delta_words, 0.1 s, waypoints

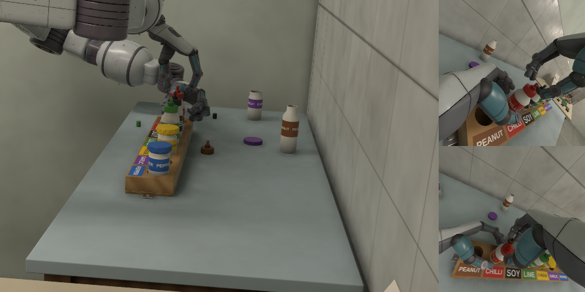R -91 383 1836, -1 100 0, 95 1 -33, 46, tips 21 25 153, 34 91 154, 9 91 155. L -85 468 1859, -29 31 -91, -95 0 30, 64, tips 21 -16 153, 34 -100 154, 9 -100 154. Base. Camera 554, 2 29 96, 100 -7 0

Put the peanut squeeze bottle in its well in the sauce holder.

R up 2 near 1 ccw 16 open 1t499500500i499501500m500501500 L right 7 up 9 away 20 ccw 1 close 2t500497500i500502500m500501500 B500500500
